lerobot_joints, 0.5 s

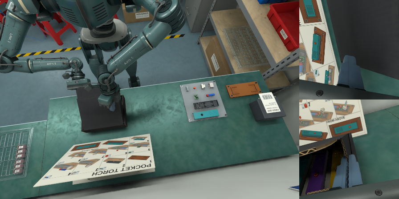R joints 55 42 -108 126 -26 -90 107, 428 -133 97, 93 0 -36, -1 -100 -3, 2. L joints 107 20 -122 100 82 -51 -32, 507 44 155, 33 -14 -93, -84 40 -36, 0. Torso joints 430. Base. Camera 738 203 819, -35 4 -94, 14 99 -1
{"right_j1.pos": 54.9, "right_j2.pos": 41.5, "right_j3.pos": -108.2, "right_j4.pos": 126.0, "right_j5.pos": -25.8, "right_j6.pos": -89.5, "right_j7.pos": 106.8, "right_grip.pos": 2, "left_j1.pos": 107.2, "left_j2.pos": 20.5, "left_j3.pos": -121.8, "left_j4.pos": 100.1, "left_j5.pos": 82.5, "left_j6.pos": -50.8, "left_j7.pos": -31.9, "left_grip.pos": 0, "t1.pos": 430.4, "forward.pos": 0.0, "left.pos": 0.0, "turn_left.pos": 0.0}

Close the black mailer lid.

{"right_j1.pos": 54.6, "right_j2.pos": 41.6, "right_j3.pos": -108.3, "right_j4.pos": 125.7, "right_j5.pos": -26.2, "right_j6.pos": -89.4, "right_j7.pos": 107.3, "right_grip.pos": 0, "left_j1.pos": 100.0, "left_j2.pos": 9.1, "left_j3.pos": -117.3, "left_j4.pos": 77.4, "left_j5.pos": 98.1, "left_j6.pos": -60.5, "left_j7.pos": -87.0, "left_grip.pos": 0, "t1.pos": 431.8, "forward.pos": 0.1, "left.pos": 0.2, "turn_left.pos": 0.0}
